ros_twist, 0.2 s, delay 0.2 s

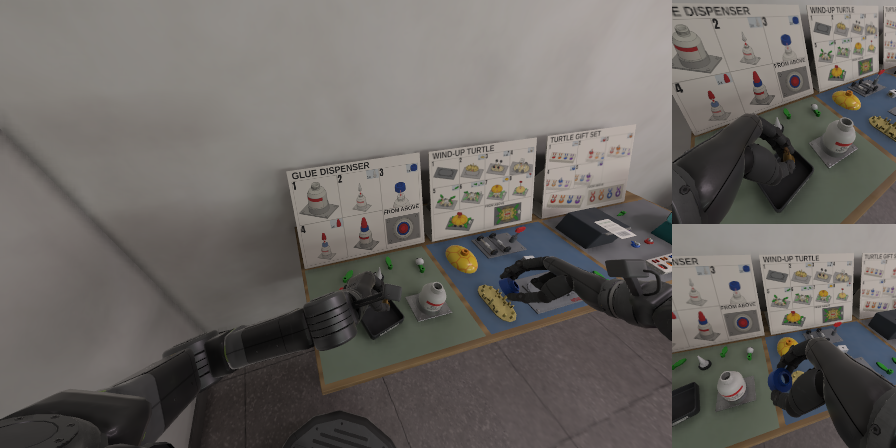R 439 -284 157, 7 56 -83, 99 -12 0, 30, tips 15 25 124, 24 70 125, 6 70 125, -10 43 56, -22 42 51. L 391 -29 86, 15 -57 -81, -97 -26 0, 7, tips 15 -35 124, 24 -56 125, 7 -58 125, -10 -42 58, -22 -41 52. Base. Camera 106 17 580, 72 17 -67, 22 -98 -2

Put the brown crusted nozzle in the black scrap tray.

right_twist: {linear: {x: 0.000, y: 0.000, z: 0.000}, angular: {x: 0.00, y: 0.00, z: 0.00}}
right_gripper: {position: 0.015}
right_thumb: {thumb_x: 0.000, thumb_y: 0.000, thumb_z: 0.000}
right_index: {index_x: 0.000, index_y: 0.000, index_z: 0.000}
right_middle: {middle_x: 0.000, middle_y: 0.000, middle_z: 0.000}
right_ring: {ring_x: 0.000, ring_y: 0.000, ring_z: 0.000}
right_little: {little_x: 0.000, little_y: 0.000, little_z: 0.000}
left_twist: {linear: {x: 0.001, y: -0.001, z: -0.006}, angular: {x: 0.00, y: 0.00, z: 0.00}}
left_gripper: {position: 0.000}
left_thumb: {thumb_x: 0.000, thumb_y: 0.000, thumb_z: 0.000}
left_index: {index_x: 0.000, index_y: 0.000, index_z: 0.000}
left_middle: {middle_x: 0.000, middle_y: 0.000, middle_z: 0.000}
left_ring: {ring_x: 0.000, ring_y: 0.000, ring_z: 0.000}
left_little: {little_x: 0.000, little_y: 0.000, little_z: 0.000}
cmd_vel: {linear: {x: 0.000, y: 0.000}, angular: {z: 0.00}}
